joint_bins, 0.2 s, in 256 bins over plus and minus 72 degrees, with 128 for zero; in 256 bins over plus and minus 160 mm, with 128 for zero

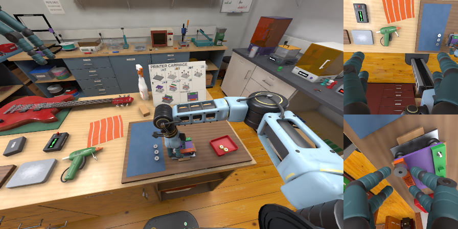R joints 87 25 -99 105 -92 97 -74, 381 -91 952, -12 -26 -96, 91 -41 0, 29, tips 18 -23 131, 19 23 131, -19 22 131, -19 -22 131. L joints 153 29 -139 59 -42 111 -75, 476 304 1351, 0 0 -100, 0 -100 0, 112, tips 19 66 131, 19 -66 131, -19 -66 131, -19 66 131. Torso joints 746. Base. Head -10 45. Camera 134 -13 1448, 69 -12 -71, -17 -98 0

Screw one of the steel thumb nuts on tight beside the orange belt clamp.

128 127 128 127 128 129 126 20 128 134 126 128 119 125 128 119 125 128 137 126 128 128 128 128 128 128 128 255 128 128 128 128 128 128 128 128 128 128 128 128 128 128 128 128 128 128
